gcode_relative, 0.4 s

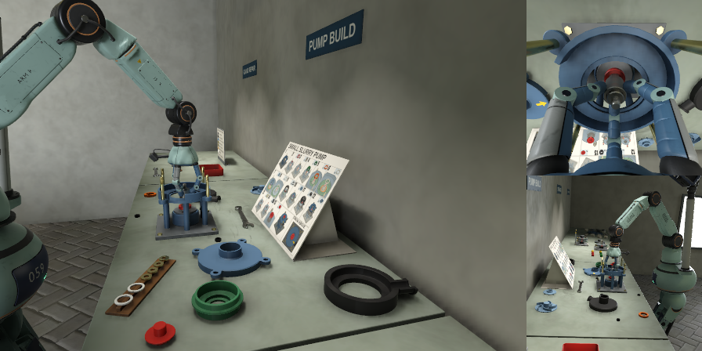R 426 279 974, 0 1 -100, 41 91 1, 28, tips 0 -21 146, 20 12 146, -19 11 146. Base. Camera 496 -796 1258, 17 96 -22, 98 -17 1

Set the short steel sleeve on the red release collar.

G91 G1 X0.8 Y-0.6 Z-9.7 A0.0 B0.0 C0.0 S13.7
